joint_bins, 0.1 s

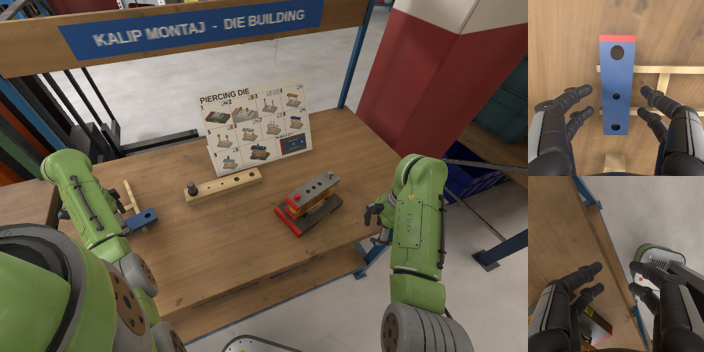R joints 3 -18 89 37 127 138 -71, 502 -220 78, 0 0 -100, -96 -27 0, 38, tips 18 -26 146, 18 27 146, -18 27 147, -18 -27 147. L joints 53 -11 73 49 57 -143 -127, 344 541 59, 0 0 -100, 66 75 0, 68, tips 19 42 147, 18 -42 147, -18 -42 147, -18 42 147. Torso joints 725. Base. Camera 108 20 708, 62 16 -76, 25 -97 0

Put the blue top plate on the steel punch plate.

128 128 128 128 128 128 128 76 128 128 128 128 128 128 128 128 128 128 128 128 127 128 124 129 125 132 128 138 128 128 128 128 128 128 128 128 128 128 128 128 128 128 128 128
